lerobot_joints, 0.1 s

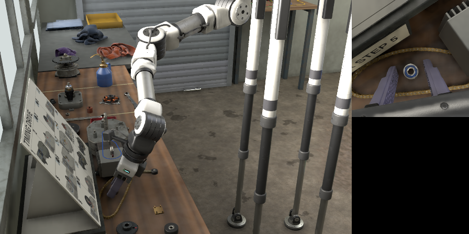R joints -30 81 -107 64 -119 79 110, 632 538 17, 47 -5 -88, -12 -99 0, 43. Torso joints 635. Base. Camera 491 1485 690, -3 -90 -43, -100 3 0
{"j1.pos": -30.3, "j2.pos": 80.9, "j3.pos": -107.0, "j4.pos": 64.3, "j5.pos": -119.3, "j6.pos": 78.9, "j7.pos": 110.4, "grip.pos": 39, "t1.pos": 635.4, "forward.pos": 0.0, "left.pos": 0.0, "turn_left.pos": 0.0}

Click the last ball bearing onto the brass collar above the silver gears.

{"j1.pos": -30.3, "j2.pos": 80.9, "j3.pos": -107.0, "j4.pos": 64.4, "j5.pos": -119.3, "j6.pos": 78.9, "j7.pos": 110.5, "grip.pos": 2, "t1.pos": 635.4, "forward.pos": 0.0, "left.pos": 0.0, "turn_left.pos": 0.0}
